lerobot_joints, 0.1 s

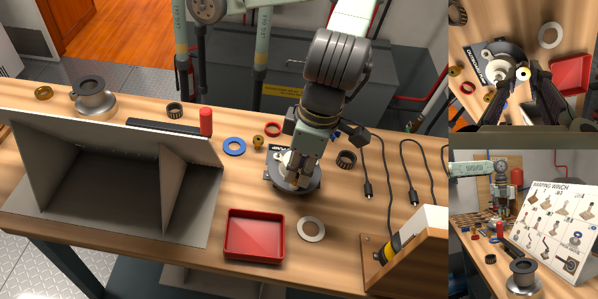R joints -76 112 88 88 68 93 -92, 697 266 93, 0 0 -100, 98 -19 0, 22. Torso joints 617. Base. Camera 1083 185 587, -63 -10 -77, -18 98 2
{"j1.pos": -76.0, "j2.pos": 111.7, "j3.pos": 88.0, "j4.pos": 88.3, "j5.pos": 68.3, "j6.pos": 92.6, "j7.pos": -92.1, "grip.pos": 19, "t1.pos": 617.0, "forward.pos": 0.0, "left.pos": 0.0, "turn_left.pos": 0.0}

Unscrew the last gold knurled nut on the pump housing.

{"j1.pos": -75.9, "j2.pos": 112.0, "j3.pos": 88.2, "j4.pos": 88.3, "j5.pos": 68.0, "j6.pos": 92.4, "j7.pos": -120.3, "grip.pos": 0, "t1.pos": 617.6, "forward.pos": 0.0, "left.pos": 0.2, "turn_left.pos": 0.0}
